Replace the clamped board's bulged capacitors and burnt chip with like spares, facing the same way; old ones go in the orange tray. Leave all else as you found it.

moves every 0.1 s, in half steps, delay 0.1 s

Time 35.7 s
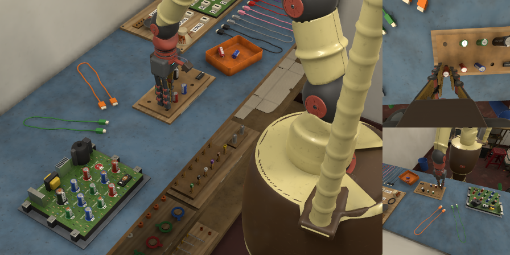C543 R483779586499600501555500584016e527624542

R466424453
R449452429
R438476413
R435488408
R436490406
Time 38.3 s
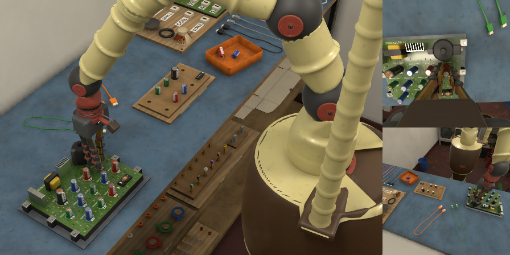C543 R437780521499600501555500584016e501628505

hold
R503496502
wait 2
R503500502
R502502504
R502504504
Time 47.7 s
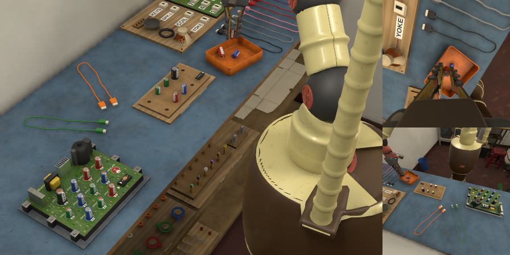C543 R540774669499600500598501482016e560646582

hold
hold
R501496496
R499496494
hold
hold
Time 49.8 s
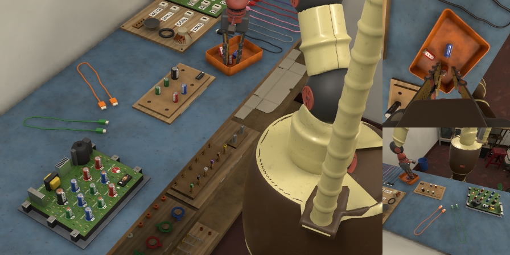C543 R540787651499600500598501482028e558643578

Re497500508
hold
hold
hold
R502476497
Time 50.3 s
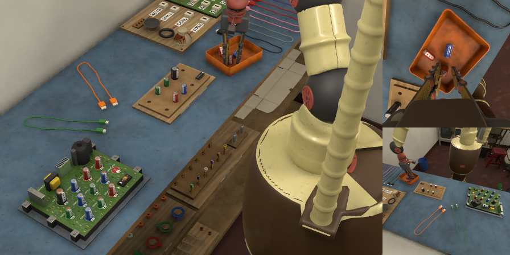C543 R540787651499600500598501482028e558643578

R501454496
R496430492
R486426481500502500500
R465442462500506500500
R445470439500510500500
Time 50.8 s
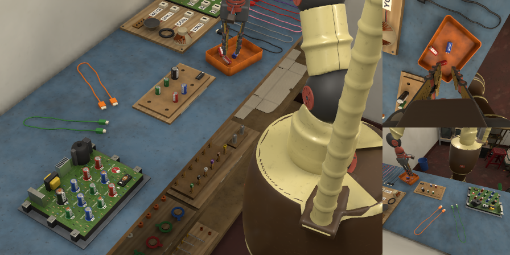C543 R538774649499600501598501481028e558635573

R430492421498514499500
R426498416498518499500
R425500415500520500500
R424500412499520502500
R424498412499520502500
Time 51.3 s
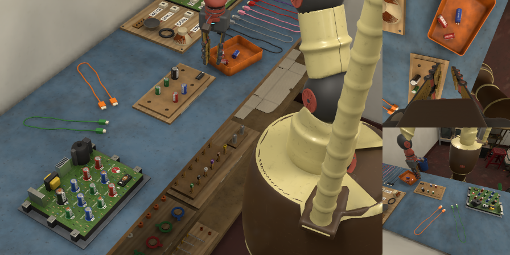C543 R519773629500600501594501467028e549627563

R424498412499522502500
R424500415500522500500
R424500415499520502500
R430500421499516502500
R439498430499512502500
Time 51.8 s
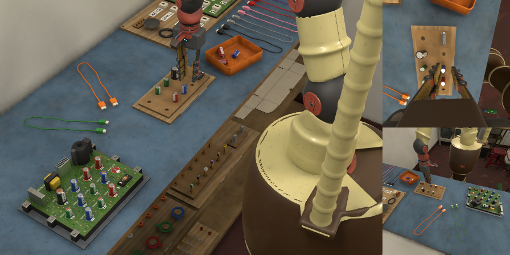C543 R499774607500600501587501450028e538623552

R455498448499508502500
R470498465499504502500
R488498482
R496496492
hold
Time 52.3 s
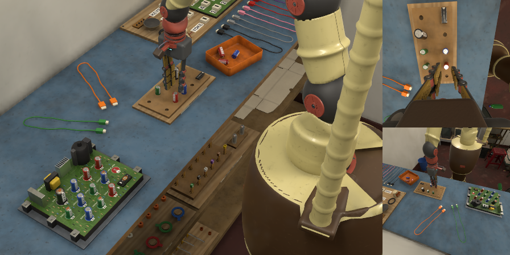C543 R490774597499600501584501446028e532622546

hold
R503512499
R502528501
R501540498
R500542500
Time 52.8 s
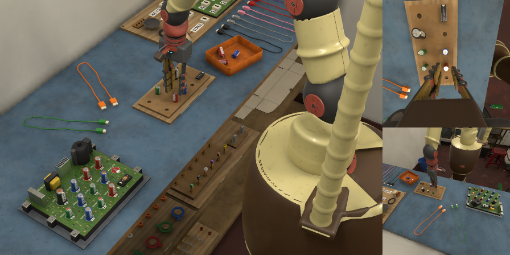C543 R490778597499600501584501446028e531624547

R502538497
R502528497
R499512497
R499502497
hold
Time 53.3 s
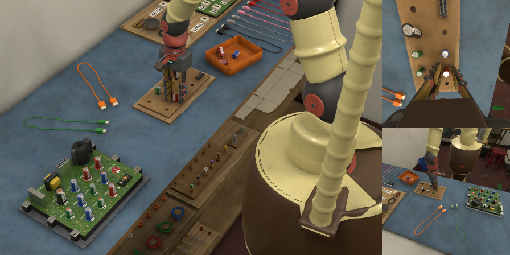C543 R490786597499600501584501446028e528630551

R501496498500502500472
hold
hold
R501496498
hold
hold
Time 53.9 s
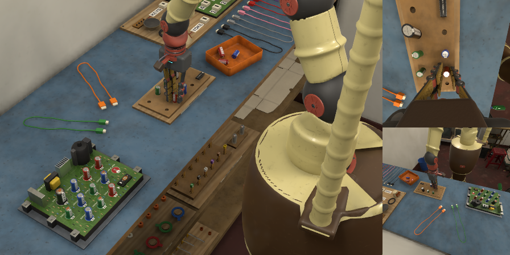C543 R490786597499600501583501445017e528630551

hold
hold
hold
hold
R501480498
R501460498
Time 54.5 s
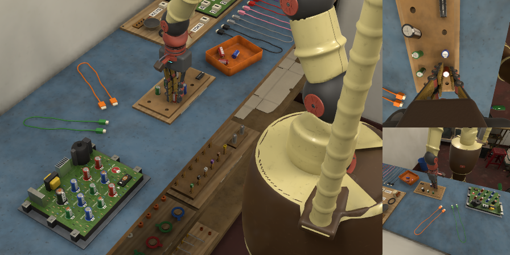C543 R490786597499600501583501445016e528630551

R499426497
R499406487500498500500
R485406468500490500500
R473426440499480497500
R454454414499462497500
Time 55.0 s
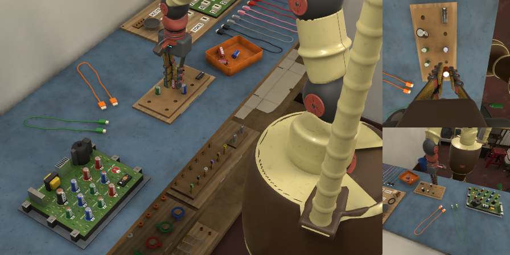C543 R489769595498600501585502447016e533618543

R443476391498446499500
R438490381498432499500
R440492382497426501500
R444494387497424501500
R444492390497422501500
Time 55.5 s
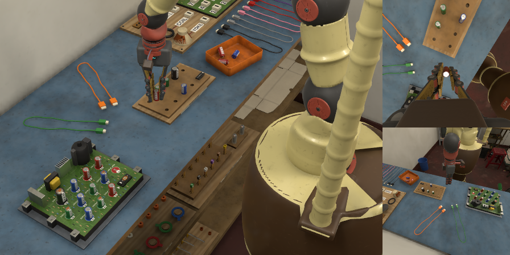C543 R475763568500600502600500493016e528612527

R444492390497422501500
R444494390497422501500
R442494386499424502500
R441494383499428502500
R444498390497438501500
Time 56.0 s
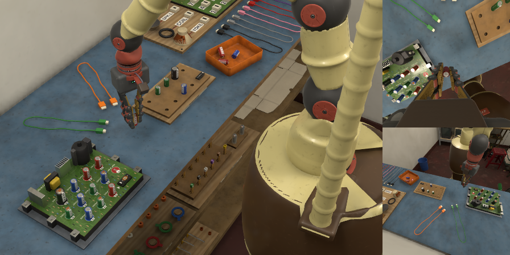C543 R460761540500600501581500558016e522610512

R451508404497450501500
R465534433497470501500
R481558461499486502500
R494570484
R499564497
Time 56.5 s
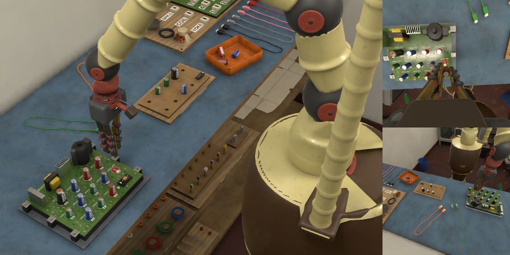C543 R449768518500600501555499583016e512615503

R503550502
R504536501
R503518499
hold
hold
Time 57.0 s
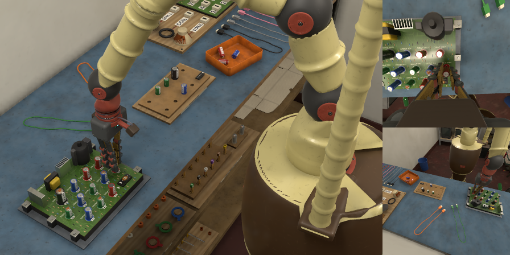C543 R449780518499600501555500584016e506623504

hold
hold
R503498502
R505498503
R505496503
R503496502
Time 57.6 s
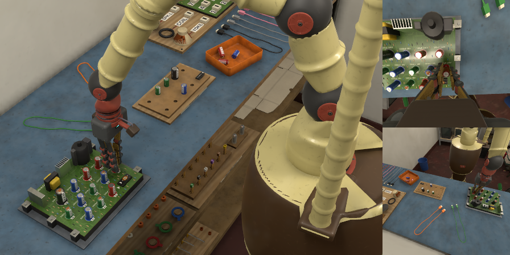C543 R449780518499600501555500584016e506623504

hold
hold
R502498501
R502500501
R502502501
R503504499
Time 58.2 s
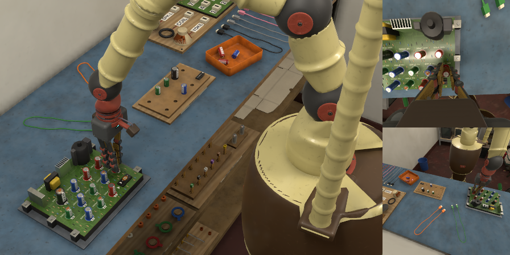C543 R449781518499600501555500584016e506623504

R503504499
R502504501
R502502501
R502502501
hold
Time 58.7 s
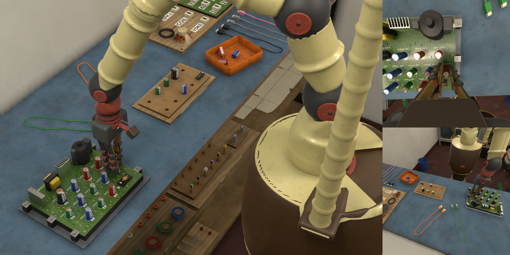C543 R449782518499600501555500584016e505624504

hold
hold
R504504501
R504510501
R504514501
R504518501
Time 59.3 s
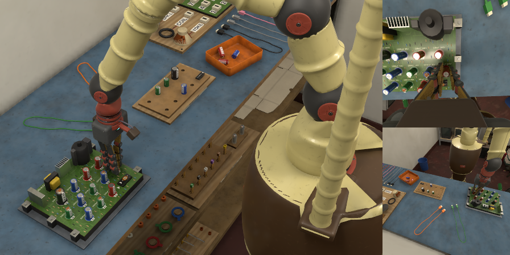C543 R449783518499600501555500584016e505625504

R504520501
R506518502
hold
hold
R504504501
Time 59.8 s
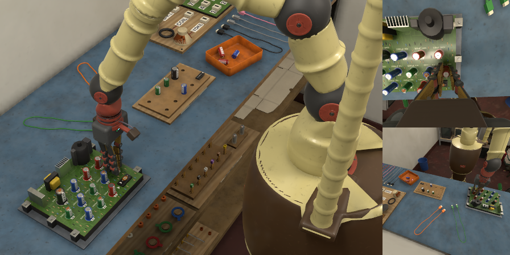C543 R449784518499600501555500584016e504626505

R503494502500500500512
hold
R503492502
Re486500500
hold
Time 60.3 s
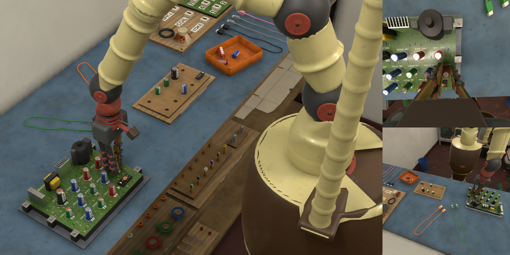C543 R449783518499600501555500584022e505625505

hold
R503494499
R503476499
R503456499
R499432497
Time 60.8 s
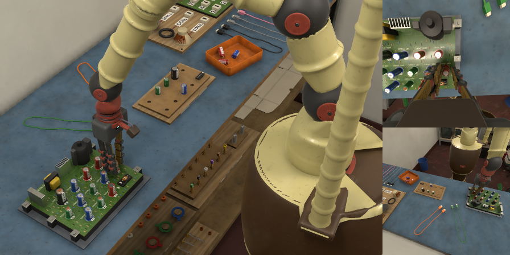C543 R449780518499600501555500584028e505623504

R497422491
R482438473
R473470455
R471510454
R477536465
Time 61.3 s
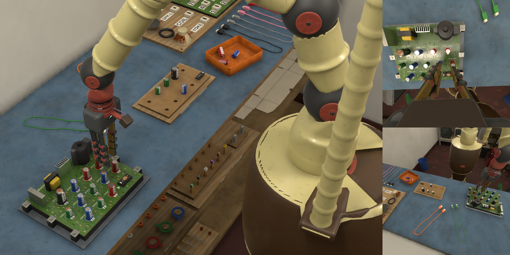C543 R445768511499600501555500584028e511616500

R491556484
R498556496
R504550501
R504536501
R504518501500500500500
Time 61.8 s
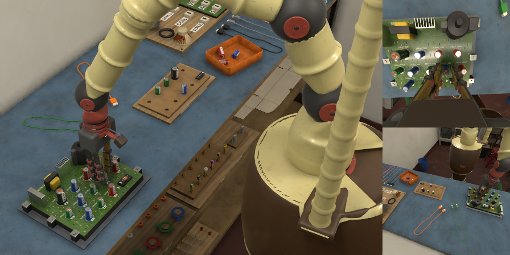C543 R442781508499600501555500584028e503624498

R502504501
hold
R503496502500500500472
hold
hold
hold
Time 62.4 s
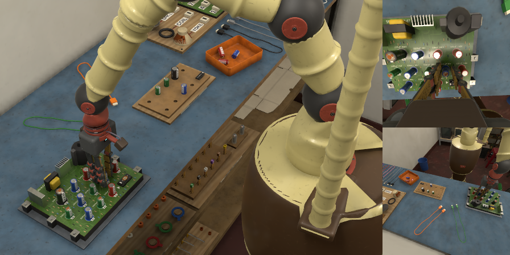C543 R442783508500600501555500584028e501626499

hold
hold
hold
hold
hold
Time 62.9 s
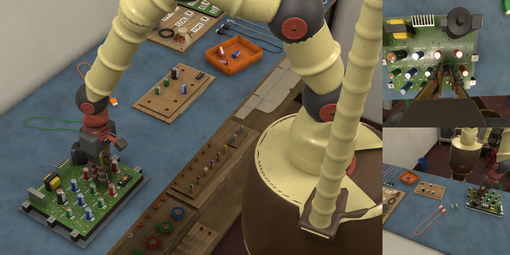C543 R442783508500600501555500584016e501626499

hold
hold
hold
R503484502
R503468502
R503440502
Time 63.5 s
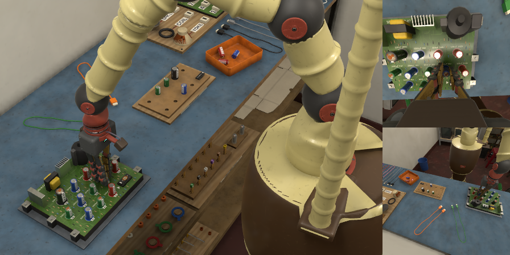C543 R442783508500600500555500584016e501626499

R504418501
R508408510500502500500
R518416527
R536442558500508500500
R554472587500512500500
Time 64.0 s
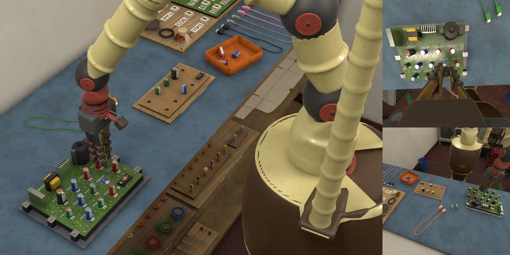C543 R444764511499600501555500583016e512614498

R569492609498518499500
R574500615501520498500
R576500616501522498500
R576500616503524499500
R575498618503526499500
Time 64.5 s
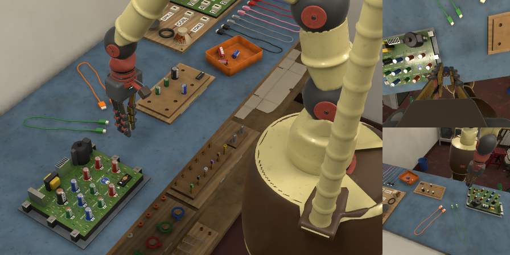C543 R460761537499600500567501574016e522610511

R576500619501526498500
R576502619501528498500
R576502619503528499500
R575502618503530499500
R575500618503530499500
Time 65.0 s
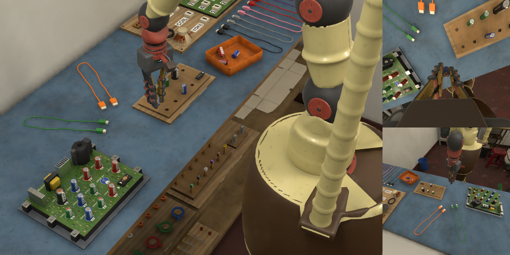C543 R479762568499600500583501556016e531610527

R575500618501530498500
R575500618501530498500
R572500619503530499500
R573500617503530499500
R573500617503530499500
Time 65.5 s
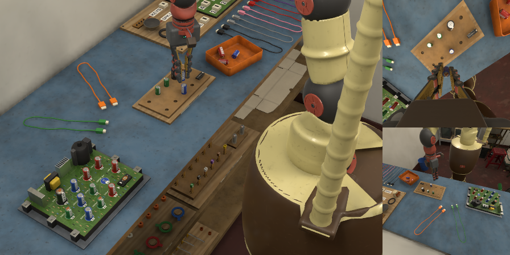C543 R498763599498600500595502532016e540614543

R573500617502530497500
R572502619502530497500
R573504617501528498500
R573510617503526499500
R573514617503524499500
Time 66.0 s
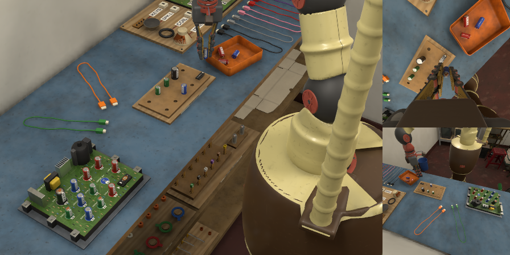C543 R517764630499600499600501506016e549623560

R570520615503524499500
R568524611503522499500
R562528597503518499500
R552526581503514499500
R536520558
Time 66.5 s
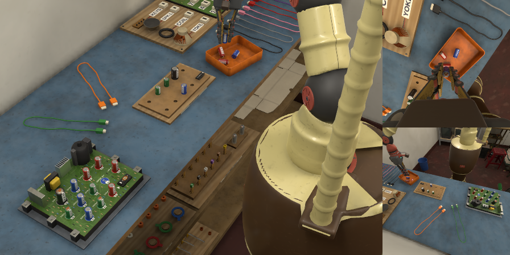C543 R534770659499600499599501486016e557638577

R523512537504506498500
R510504517
R503498502
hold
hold
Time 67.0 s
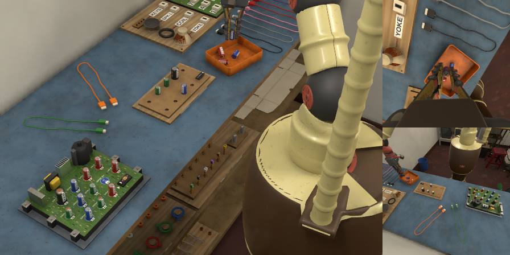C543 R540774668500600501598500481016e559645582

hold
hold
R501496496
R499496494
hold
hold
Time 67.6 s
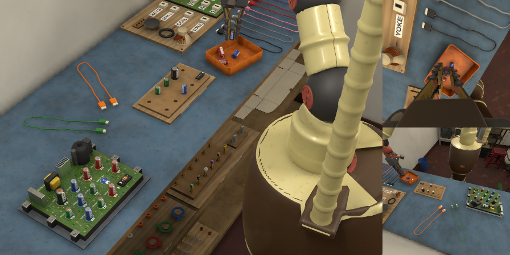C543 R540774668500600501598500481016e559645582

hold
R502498482
R503500463
R503508442
R503516435
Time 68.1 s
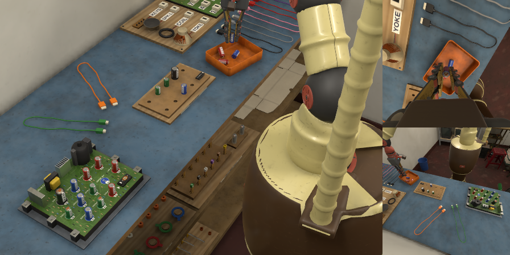C543 R540775663500600501598500481016e559643580

R503534446
R502546468
R503546485
R501530496499500502512
R501512496
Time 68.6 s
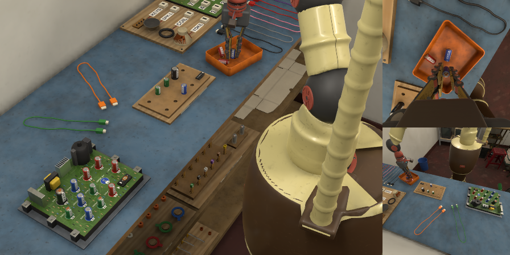C543 R540785655499600500598501481016e559644579

hold
hold
R501494498
hold
hold
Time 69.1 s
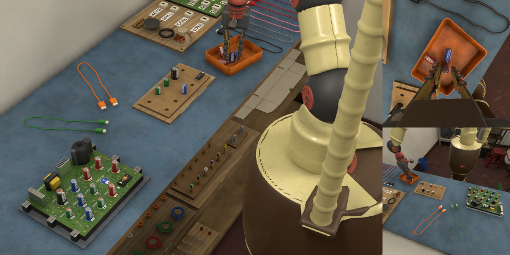C543 R540786654499600500598501481028e559644579

hold
hold
hold
R501476498
R499454497
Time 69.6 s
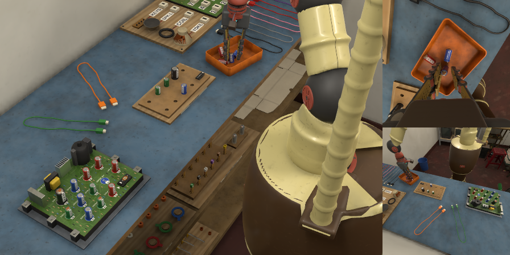C543 R541786654499600500598501481028e559644579

R492434490
R482432473500502500500
R459450453500508500500
R439478433500514500500
R425498418500518500500
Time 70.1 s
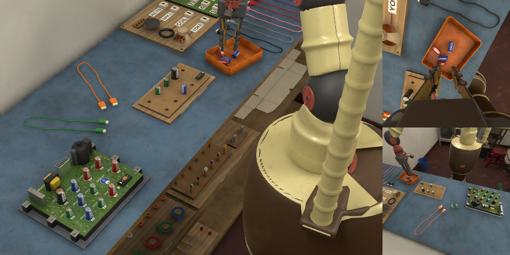C543 R535772648499600501597501478028e558634572

R422500416500522500500
R423498414498524499500
R426498414498524499500
R424500412499524502500
R424502412499522502500
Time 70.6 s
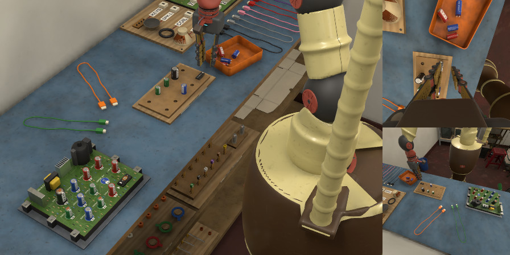C543 R514773626500600501591500459028e546627562

R428498420499520502500
R436500430500516500500
R454498447499510502500
R470498465499506502500
R487496484
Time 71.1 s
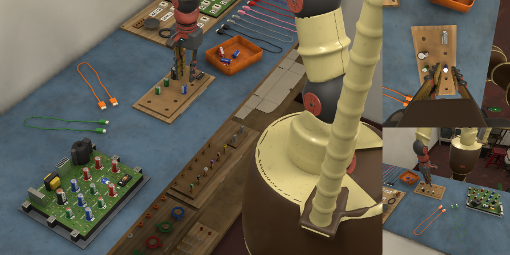C543 R498774609500600501584501446028e537624552

hold
R499496497
hold
R501498496
R501510498
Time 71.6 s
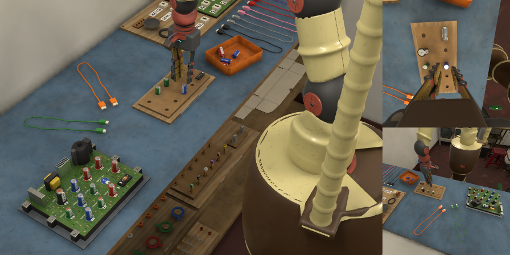C543 R497774607500600501584501446028e536624551

R501526498
R501540498
R501544498
R501538498
R502528497
